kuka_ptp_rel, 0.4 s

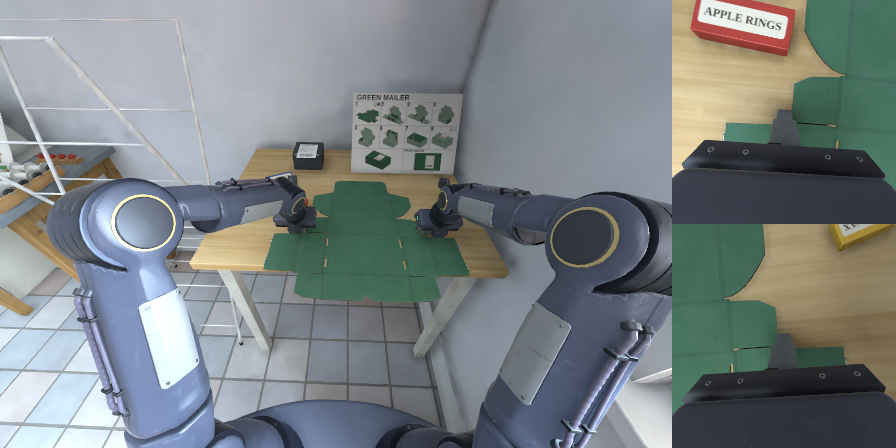R joints -12 29 -17 91 -16 35 5, 594 -252 815, 44 0 -90, 0 -100 0, 0. L joints -16 34 -3 90 -38 39 36, 593 133 815, 45 0 -89, 1 -100 0, 0. Torso joints 328. Base. Camera 55 3 1347, 73 3 -69, 4 -100 0

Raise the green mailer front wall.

R: PTP_REL {A1 -0.20, A2 -0.70, A3 -0.03, A4 0.21, A5 -0.13, A6 0.51, A7 0.01}
L: PTP_REL {A1 0.11, A2 -0.76, A3 0.18, A4 0.25, A5 0.20, A6 0.46, A7 -0.37}
